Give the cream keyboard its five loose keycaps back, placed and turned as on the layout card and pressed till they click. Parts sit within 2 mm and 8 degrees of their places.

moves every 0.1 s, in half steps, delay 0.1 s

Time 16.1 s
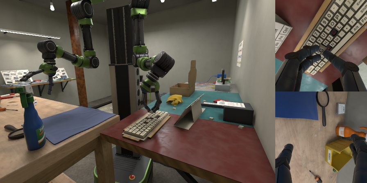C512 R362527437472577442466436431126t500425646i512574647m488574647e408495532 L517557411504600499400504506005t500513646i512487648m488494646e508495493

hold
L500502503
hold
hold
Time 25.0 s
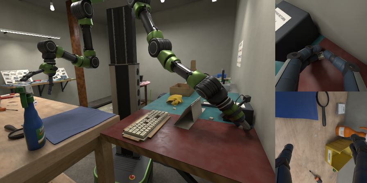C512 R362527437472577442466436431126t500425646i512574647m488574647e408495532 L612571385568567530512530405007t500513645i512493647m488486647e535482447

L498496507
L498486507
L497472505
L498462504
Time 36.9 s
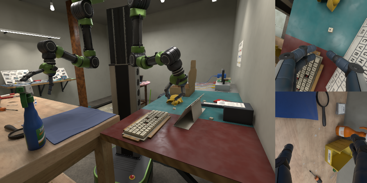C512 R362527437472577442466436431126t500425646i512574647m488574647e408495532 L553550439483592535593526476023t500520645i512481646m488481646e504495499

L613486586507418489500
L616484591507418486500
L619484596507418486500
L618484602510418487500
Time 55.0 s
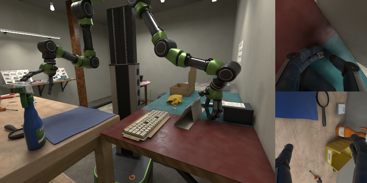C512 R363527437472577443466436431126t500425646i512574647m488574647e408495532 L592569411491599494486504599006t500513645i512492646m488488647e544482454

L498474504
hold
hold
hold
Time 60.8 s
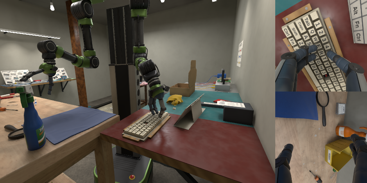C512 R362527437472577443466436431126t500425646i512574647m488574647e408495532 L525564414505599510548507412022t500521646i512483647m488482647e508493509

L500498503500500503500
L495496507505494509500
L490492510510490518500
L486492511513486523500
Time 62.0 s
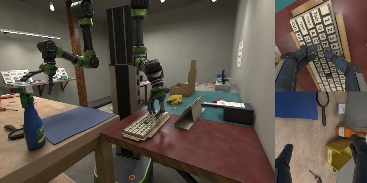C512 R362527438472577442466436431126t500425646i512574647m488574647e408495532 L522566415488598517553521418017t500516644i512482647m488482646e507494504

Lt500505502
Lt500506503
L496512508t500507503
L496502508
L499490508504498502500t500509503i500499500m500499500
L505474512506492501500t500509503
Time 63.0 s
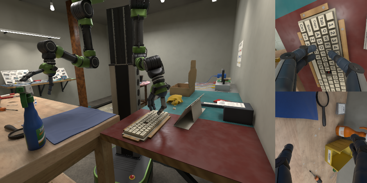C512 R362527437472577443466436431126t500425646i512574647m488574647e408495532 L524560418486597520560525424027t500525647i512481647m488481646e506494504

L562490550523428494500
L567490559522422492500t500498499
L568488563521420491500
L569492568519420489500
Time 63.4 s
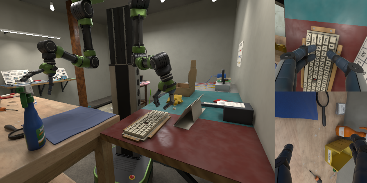C512 R362527437472577442466436431126t500425646i512574647m488574647e408495532 L534558426479594526585531457023t500521646i512481647m488481646e505494501

L567498572517420489500
L565506576517420489500
L564510577515420487500
L558508577513422484500
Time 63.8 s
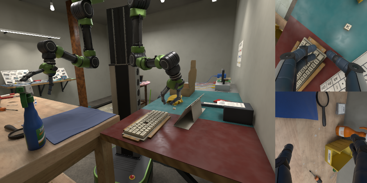C512 R362527437472577442466436431126t500425646i512574647m488574647e408495532 L545557437472593523596528505022t500520645i512481647m488481646e504495500

L553504573509426482500
L543502568506436482500
L533504558504446483500
L523512543504462486500
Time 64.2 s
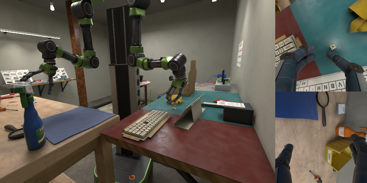C512 R362527437472577443466436431126t500425646i512574647m488574647e408495532 L555558449471595515586518548022t500520645i512481647m488481646e501494499

L513520531504474489500
L507520518
hold
hold
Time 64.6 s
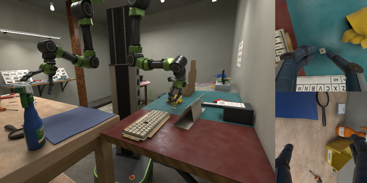C512 R362527437472577442466436431126t500425646i512574647m488574647e408495532 L558561455475596512576512564022t500520645i512481647m488481646e499494499

L501500502500500500500
hold
L501502502t500498500i500501500m500502500
L498518501500498500500i500502500m500501500
L497538500i500501500m500502500
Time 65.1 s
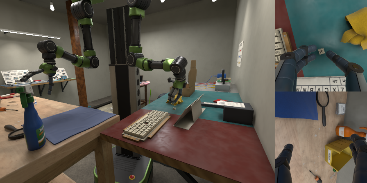C512 R362527437472577442466436431126t500425646i512574647m488574647e408495532 L558562456475596512576511564021t500520645i512482647m488482646e499494499

L496546498t500498500i500502500
L499542498t500500501i500500499
L500528500t500501500i500500499
L501518502t500501500i500499500
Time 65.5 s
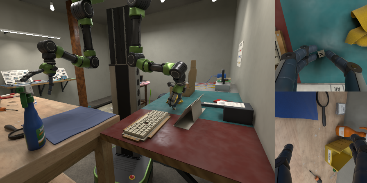C512 R362527437472577443466436431126t500425646i512574647m488574647e408495532 L558569455475596512575511565018t500518646i512483646m488483646e500494498

hold
L501504502i500500501
hold
Lt500495500i500505500m500504500
Li500505500
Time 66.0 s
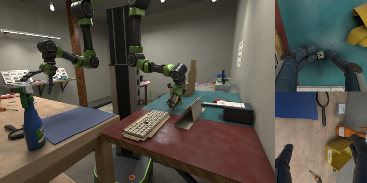C512 R362527437472577442466436431126t500425646i512574647m488574647e408495532 L558571455475596512575511565019t500518645i512482647m488483646e501495498

Li500506500m500504500
Lt500495500i500505500m500504500
Lt500496500i500506500m500504500
Lt500501500i500506500m500499500
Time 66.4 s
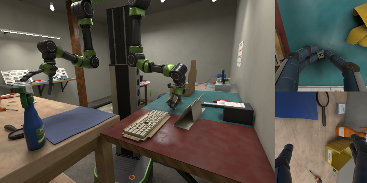C512 R362527437472577442466436431126t500425646i512574647m488574647e408495532 L558571455475596512575511565009t500514645i512488647m488487646e501495498

Lt500501500i500506500
Lt500498499i500501499m500502499
L498496501t500497499i500500499m500503499
L498490501
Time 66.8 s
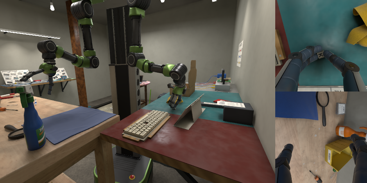C512 R362527437472577442466436431126t500425646i512574647m488574647e408495532 L558571455475596512575511565006t500513645i512494647m488486647e501495498

L501478502
L501466502
L501464502
hold
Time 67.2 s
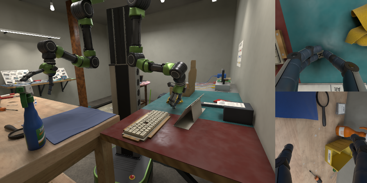C512 R362527437472577443466436431126t500425646i512574647m488574647e408495532 L558568455475596512575511565005t500512645i512493646m488487646e500494498

L500490503
hold
hold
hold
L496482495501504502500
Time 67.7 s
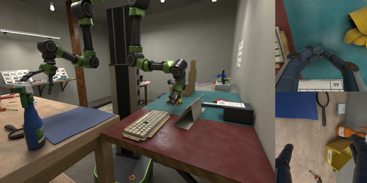C512 R362527437472577442466436431126t500425646i512574647m488574647e408495532 L558565455475596512575511565005t500512645i512493646m488487646e500494499

L492466484501512504500
L478460458504530507500
L463466437503548510500
L445480415503566513500
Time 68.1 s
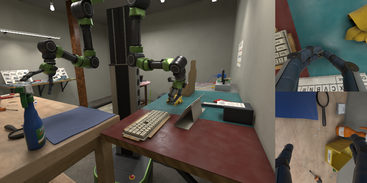C512 R362527437472577442466436431126t500425646i512574647m488574647e408495532 L556561453474596515579512560005t500512645i512493646m488487646e501494499

L432488406502576512500
L422492403499584508500
L418492404494586505500
L412494407490586503500
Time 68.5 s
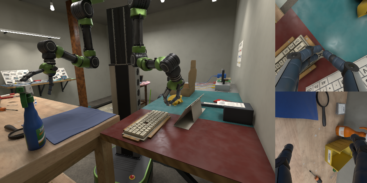C512 R362527437472577443466436431126t500425646i512574647m488574647e408495532 L544558435479594529597517515005t500512645i512493646m488487646e506495496

L411496408488586502500
L408498408491586502500
L408500408493586504500
L411498408494582502500
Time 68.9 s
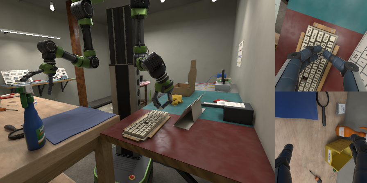C512 R362527437472577443466436431126t500425646i512574647m488574647e408495532 L529557419495595531592517465005t500512645i512493646m488487646e509495494

L417494413493578501500
L426494423492570499500
L438498437492560499500
L453510456494544499500
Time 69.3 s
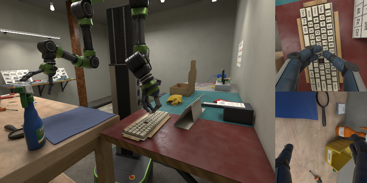C512 R362527437472577443466436431126t500425646i512574647m488574647e408495532 L515556404509596528567515427005t500512645i512493646m488487646e509495488

L469518471496528498500
L484518487497514500500
hold
hold
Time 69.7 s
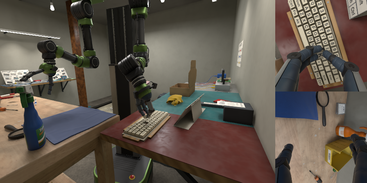C512 R362527437472577442466436431126t500425646i512574647m488574647e408495532 L510559399514596524554513417005t500512645i512493646m488487646e508495485

L501500502
hold
L501502502
L500512503500502503500
L501526504
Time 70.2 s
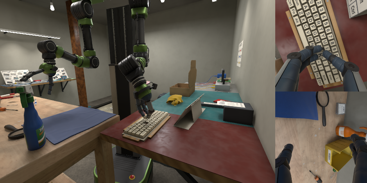C512 R362527437472577442466436431126t500425646i512574647m488574647e408495532 L510559399514596523554513416005t500512645i512493646m488487646e508495485

L501530504
L500528503
L501518502
L501512502
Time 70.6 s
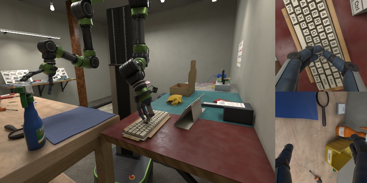C512 R362527437472577443466436431126t500425646i512574647m488574647e408495532 L510564399513596524553513416005t500512645i512493646m488487646e508495485

hold
Lt500499500
L500500503m500501500
Lt500501500i500499500m500499500
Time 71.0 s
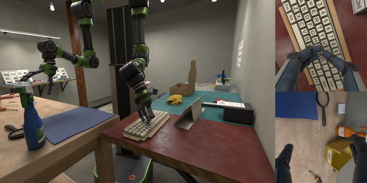C512 R362527437472577442466436431126t500425646i512574647m488574647e408495532 L510566399513596523553513416005t500512645i512493646m488487646e508495485

Lt500503500i500497500m500498500
Lt500504500i500496500m500496500
Lm500497500
Lm500499500
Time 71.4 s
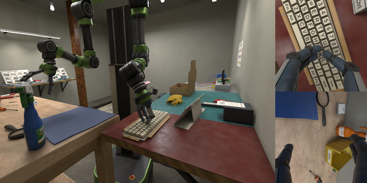C512 R362527437472577442466436431126t500425646i512574647m488574647e408495532 L510566399513596523553513416008t500513645i512491646m488485647e508495485

Lt500503501m500501500
Lt500506501i500495500m500499500
L501494502t500507501i500493500
L501490502t500508501
L501490502t500507501
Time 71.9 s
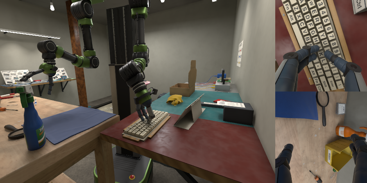C512 R362527437472577442466436431126t500425646i512574647m488574647e408495532 L510565399513596523553513416016t500517645i512486646m488483647e508495485

Lt500500501
Lt500498500
Lt500497500
hold
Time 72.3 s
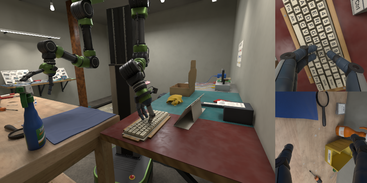C512 R362527437472577442466436431126t500425646i512574647m488574647e408495532 L510564399513596523553513416022t500521646i512483646m488482647e508495485

L498498501500500503500
L495496507499496514500
L490492513496494527500
L487494519494490536500
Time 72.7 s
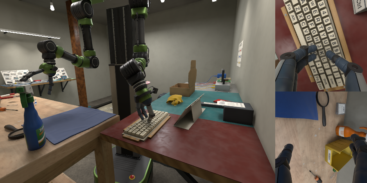C512 R362527437472577443466436431126t500425646i512574647m488574647e408495532 L509564399509597523553515417020t500520646i512483646m488482647e509495485

L485496520492490538500
L489504515495492528500
L494510508
L500518503
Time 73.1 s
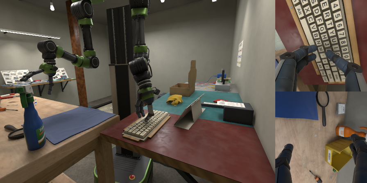C512 R362527437472577442466436431126t500425646i512574647m488574647e408495532 L507564402488597520553523419020t500520646i512483646m488482647e509495491

L501522502
L500520503t500501500
hold
Lt500505502
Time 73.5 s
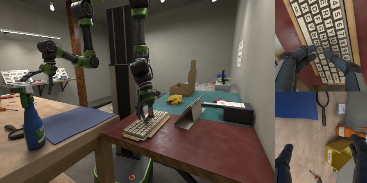C512 R362527437472577442466436431126t500425646i512574647m488574647e408495532 L507566401488597519554522419016t500516644i512483646m488482647e509495491

hold
Lt500507503
L498510507
L498500507t500508504
L498486507t500514504i500495501m500495500
L498464504t500519503i500491501m500492500
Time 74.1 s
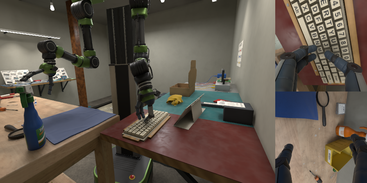C512 R362527437472577442466436431126t500425646i512574647m488574647e408495532 L507565402488598519554522419018t500517645i512482646m488482647e509495491

L501438502t500518502
L500406500t500505499i500495500
L501386502t500496499
L500380503
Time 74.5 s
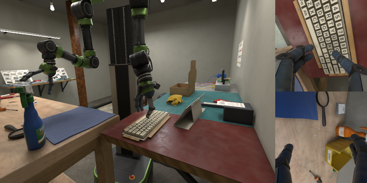C512 R362527437472577443466436431126t500425646i512574647m488574647e408495532 L507554402488597519553523419042t500533647i512474647m488475647e509495492

L500390503t500495499
L500412503
L501436502
L501464502
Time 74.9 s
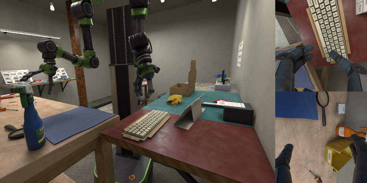C512 R362527437472577442466436431126t500425646i512574647m488574647e408495532 L507536402488597519553523419036t500527646i512474647m488474647e509495490

L501484502500500500500
hold
hold
hold
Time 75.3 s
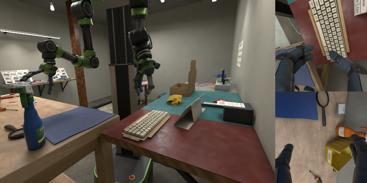C512 R362527437472577443466436431126t500425646i512574647m488574647e408495532 L507533402488597519553523419036t500527646i512474647m488474647e509495489

hold
hold
hold
hold
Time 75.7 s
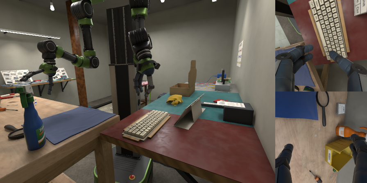C512 R362527437472577443466436431126t500425646i512574647m488574647e408495532 L507533402488597519553523419036t500527646i512474647m488474647e509495489

hold
hold
hold
hold
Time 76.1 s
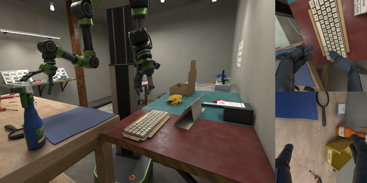C512 R362527437472577443466436431126t500425646i512574647m488574647e408495532 L507533402488597519553523419036t500527646i512474647m488474647e509495489

done
